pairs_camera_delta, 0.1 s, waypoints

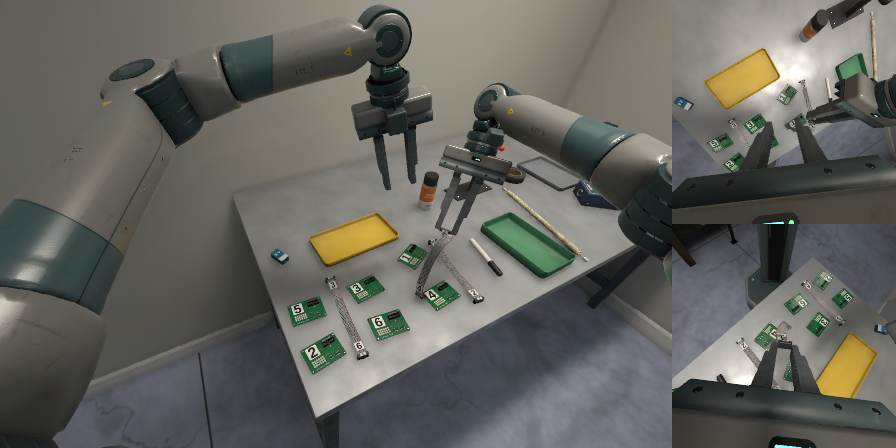R 247 5 659, -28 91 30, -87 -37 32, 24. L 129 -91 605, 24 71 66, 97 -25 -8, 40. Camera 1458, 0 -75 -67

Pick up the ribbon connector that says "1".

R: position x=-7 y=-10 z=-11 rotation rx=-17.2 ry=+9.1 rz=+24.5 grip=-24 | L: position x=+0 y=+0 z=-1 rotation rx=+0.3 ry=+0.0 rz=+0.3
